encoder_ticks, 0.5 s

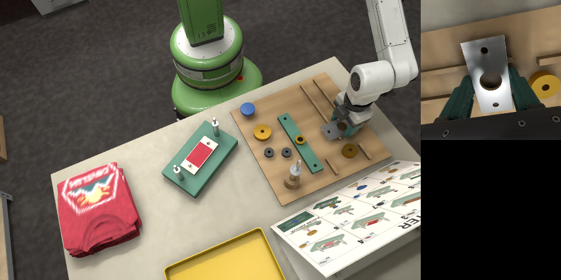R joints -67 68 109 68 -75 -66 75, 783 233 831, 0 0 -100, 99 12 0, 54. Torso joints 549. Base. Camera 1125 -199 1660, -46 4 -89, 28 95 -10
1283,2824,3286,2821,1193,1302,2905,54,549,0,0,2048

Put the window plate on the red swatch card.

1278,2859,3285,2917,1195,1270,2810,44,550,0,0,2048
